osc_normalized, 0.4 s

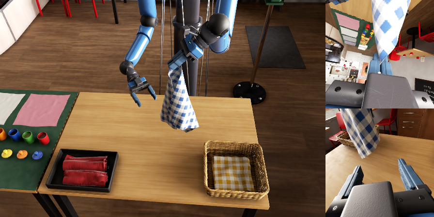R 466 -127 169, 71 64 -30, 67 -74 0, 80. L 585 23 496, 26 -71 -66, 94 35 0, 6. Base. Camera 1448 169 1156, -68 -15 -72, -18 98 -3

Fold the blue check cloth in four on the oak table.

[0.000, 0.000, 0.000, 0.000, 0.000, 0.000, -0.70, 0.000, 0.000, 0.000, 0.000, 0.000, 0.000, 0.88, 0.000, 0.000, 0.000]
